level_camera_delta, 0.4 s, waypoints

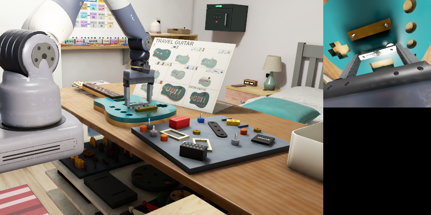R -75 294 1157, 0 100 0, -79 0 -61, 88. Base. Camera 354, 1 26 97, 100 -4 0

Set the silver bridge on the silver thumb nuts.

R500501500500499500515 B500499500
